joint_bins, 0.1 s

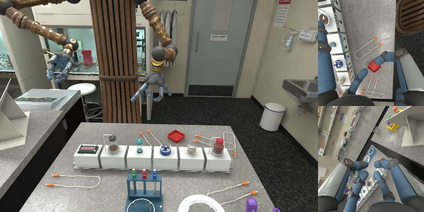R joints 44 84 -137 132 -8 -89 -46, 639 -198 443, 88 -7 -46, -44 24 -87, 30, tips 0 -25 179, 25 0 179, 0 25 179, -24 0 179. L joints 79 33 -87 105 41 -98 56, 591 351 289, 7 -13 -99, -78 -63 3, 34, tips 0 27 163, 146 0 158, 0 -27 163, -146 0 157. Torso joints 695. Base. Camera 1661 394 812, -88 0 -47, -1 100 2

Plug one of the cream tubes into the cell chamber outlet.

128 128 128 128 128 128 128 40 128 128 128 128 128 128 128 128 128 128 128 128 128 128 128 128 128 128 128 45 128 128 128 128 128 128 128 128 128 128 128 128 121 128 128 128
